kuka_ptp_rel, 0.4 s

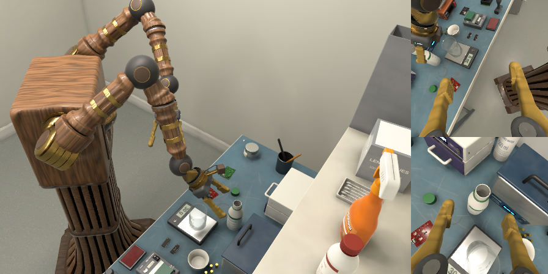R joints 133 -16 -18 122 -15 29 -138, 519 -317 989, 64 -20 -74, -30 -95 0, 87. L joints 132 7 50 113 3 -16 107, 351 -113 1078, -10 -67 -73, -99 14 0, 100. Torso joints 448. Camera 325 -973 1910, 14 72 -68, 99 -15 4

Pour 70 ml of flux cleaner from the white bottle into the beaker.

R: PTP_REL {A1 -9.25, A2 1.22, A3 -2.07, A4 -9.93, A5 1.36, A6 -0.73, A7 0.64}
R: GRIP(69.3)
L: PTP_REL {A1 0.06, A2 0.02, A3 0.01, A4 0.11, A5 0.00, A6 0.07, A7 0.01}
